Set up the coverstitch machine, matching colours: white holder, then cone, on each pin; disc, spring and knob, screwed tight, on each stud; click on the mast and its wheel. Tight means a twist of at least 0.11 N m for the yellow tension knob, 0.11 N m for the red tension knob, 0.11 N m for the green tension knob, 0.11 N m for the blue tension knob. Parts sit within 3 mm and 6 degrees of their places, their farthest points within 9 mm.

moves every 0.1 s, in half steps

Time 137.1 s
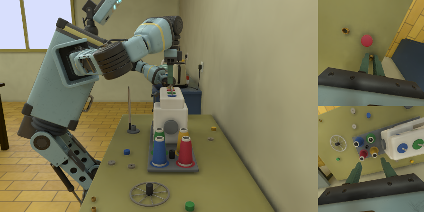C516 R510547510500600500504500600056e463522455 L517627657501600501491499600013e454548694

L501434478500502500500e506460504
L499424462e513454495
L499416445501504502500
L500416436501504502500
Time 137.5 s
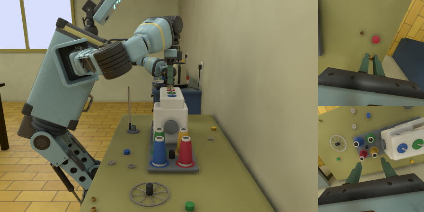C516 R510547510500600500504500600056e463521455 L517611648501600501493499600013e456539694

L500416430500504500500
L497416429500504500500
L496418427500504500500
L498420426500504500500
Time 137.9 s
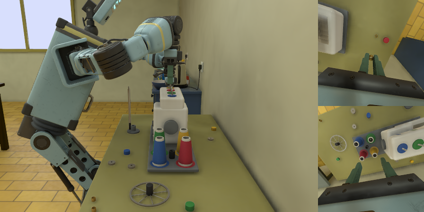C516 R510547510500600500504500600056e463521455 L517595634501600501496499600013e461530687

L500422425500504500500
L501420423500504500500
L499422423500504500500
L499422423500504500500
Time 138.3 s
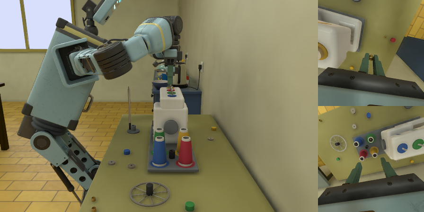C516 R510547510500600500504500600056e463521455 L517575615501600501499499600013e465522676

L499424422500504500500
L499426422500504500500
L498428420500504500500
L498436420500504500500
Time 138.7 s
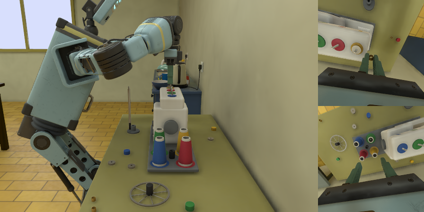C516 R510547510500600500504500600056e463521455 L516559598501600501502499600013e468513660

L500462430
L501488444500502500500
L501510468498502501500
L500520489
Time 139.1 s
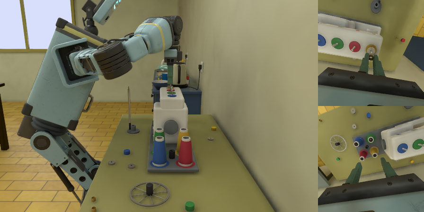C516 R510547510500600500504500600056e463521455 L516557588501600501504499600013e469511648

L501516502
hold
L500500500
hold
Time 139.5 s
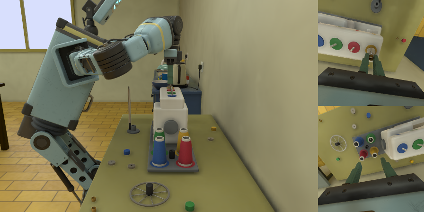C516 R510547510500600500504500600056e463521455 L516559588501600500504500600013e469513649

hold
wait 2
L497508499
L496516500
L496518501e500502506
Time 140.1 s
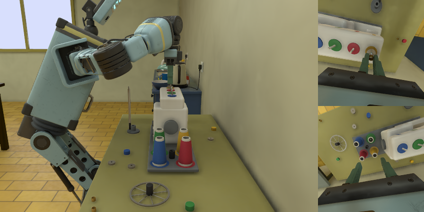C516 R510547510500600500504500600056e463521455 L515561588501600500504500600013e469513649

L498516501
L500518500
L500524500
L500524500
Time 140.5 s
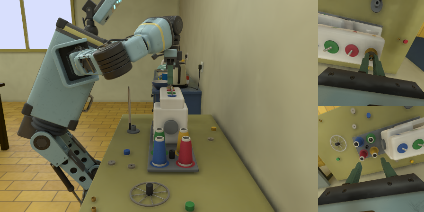C516 R510547510500600500504500600056e463521455 L515565588501600500504500600013e470515650

L500518500
L500510500
hold
hold
L500504500500500500513
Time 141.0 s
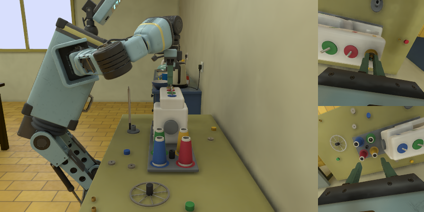C516 R510547510500600500504500600056e463521455 L515567588501600500504500600013e470516650

hold
hold
hold
L500496500
L500482500
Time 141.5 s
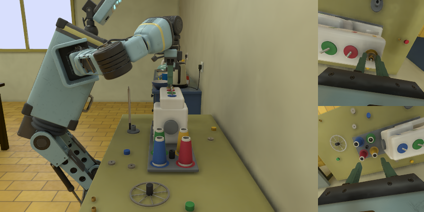C516 R510547510500600500504500600056e463521455 L515567588501600500504500600026e470516650

L503464501
L505450513
L509446531
L517460558
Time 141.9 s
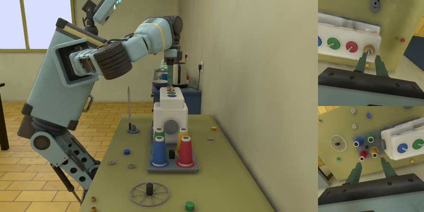C516 R510547510500600500504500600056e463521455 L516557591501600500504500600026e469511652

L523480581
L526498588
L525506585501502502500
L521508573
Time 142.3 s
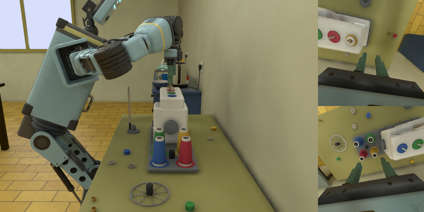C516 R510547510500600500504500600056e463521455 L522555609500600500504500600026e467511663

L517508558
L512508538500500500500
L506506523
L503502509
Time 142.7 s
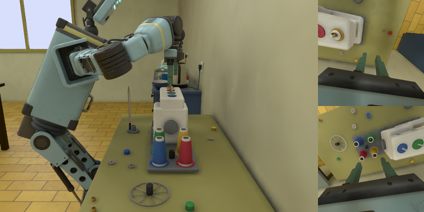C516 R510547510500600500504500600056e463521455 L524557618500600500504500600026e466513669

hold
L500500500
hold
hold
B501500494
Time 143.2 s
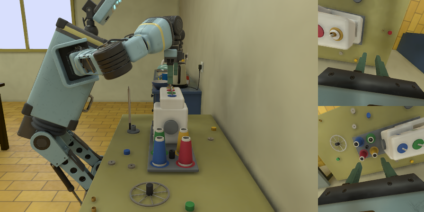C516 R510547510500600500504500600056e463521455 L524557619500600500504500600026e466513669

B502500483
B504500471
B505500460
B506500450
